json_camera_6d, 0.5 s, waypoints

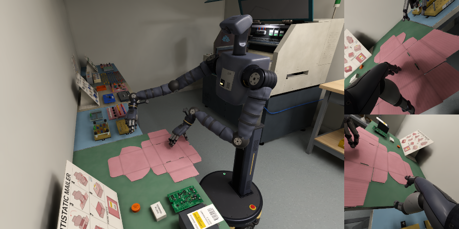R -265 97 1347, 4 94 34, -10 34 -94, 70, tips 21 33 125, 25 129 111, 6 106 125, -10 40 67, -21 39 61. L 43 175 1252, 4 89 45, 92 -20 32, 96, tips 15 12 123, 21 -106 124, 4 -106 125, -13 -107 122, -28 -104 102. Base. Camera 1613, -5 -89 -45
{"right": {"position": [-0.265, 0.097, 1.347], "rotation": [0.994, -0.001, -0.111, -0.104, 0.339, -0.935], "gripper": 0.070, "thumb": [0.021, 0.033, 0.125], "index": [0.025, 0.129, 0.111], "middle": [0.006, 0.106, 0.125], "ring": [-0.010, 0.040, 0.067], "little": [-0.021, 0.039, 0.061]}, "left": {"position": [0.043, 0.175, 1.252], "rotation": [-0.379, -0.403, 0.833, 0.925, -0.201, 0.323], "gripper": 0.096, "thumb": [0.015, 0.012, 0.123], "index": [0.021, -0.106, 0.124], "middle": [0.004, -0.106, 0.125], "ring": [-0.013, -0.107, 0.122], "little": [-0.028, -0.104, 0.102]}, "base": [0.000, 0.000, 0.000]}

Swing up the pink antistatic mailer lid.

{"right": {"position": [-0.275, 0.127, 1.356], "rotation": [0.994, 0.000, -0.110, -0.104, 0.340, -0.935], "gripper": 0.071, "thumb": [0.020, 0.033, 0.125], "index": [0.024, 0.133, 0.108], "middle": [0.006, 0.106, 0.125], "ring": [-0.010, 0.041, 0.066], "little": [-0.021, 0.039, 0.061]}, "left": {"position": [0.043, 0.200, 1.262], "rotation": [-0.378, -0.407, 0.832, 0.913, -0.015, 0.408], "gripper": 0.096, "thumb": [0.015, 0.012, 0.123], "index": [0.021, -0.106, 0.124], "middle": [0.004, -0.106, 0.125], "ring": [-0.013, -0.107, 0.122], "little": [-0.028, -0.104, 0.102]}, "base": [0.000, 0.000, 0.000]}
